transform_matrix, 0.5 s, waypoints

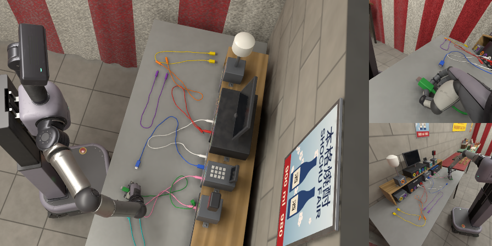R 316 -309 10, -42 24 -88, 47 88 2, 5, tips 17 26 91, 15 50 92, 5 38 53, -8 36 47. Base. Camera 357 -803 1816, 15 40 -91, 98 -21 7
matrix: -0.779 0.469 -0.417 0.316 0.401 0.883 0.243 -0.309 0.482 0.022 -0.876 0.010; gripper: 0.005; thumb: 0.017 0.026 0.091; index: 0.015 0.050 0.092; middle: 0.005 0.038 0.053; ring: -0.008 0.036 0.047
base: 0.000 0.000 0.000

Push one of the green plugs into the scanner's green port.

matrix: -0.322 0.932 -0.165 0.323 0.818 0.362 0.448 -0.317 0.477 0.010 -0.879 0.043; gripper: 0.000; thumb: 0.015 0.038 0.084; index: 0.018 0.036 0.084; middle: 0.005 0.038 0.052; ring: -0.009 0.037 0.046
